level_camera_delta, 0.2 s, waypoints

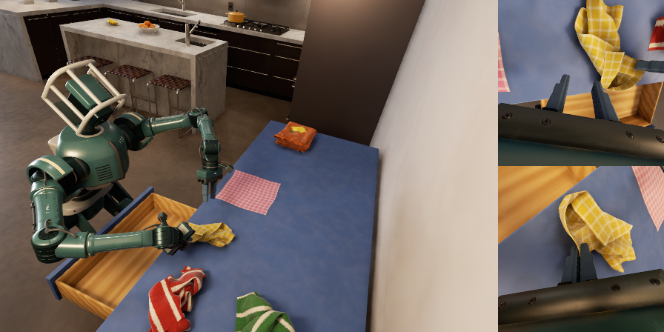R -143 875 741, 25 75 61, 63 -61 49, 2. L -85 813 914, 2 93 -37, -55 -30 -78, 35. Base. Camera 1761, 6 57 82, 100 -10 0

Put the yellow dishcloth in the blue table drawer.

R485499488500514512501 L500500500 B500500500
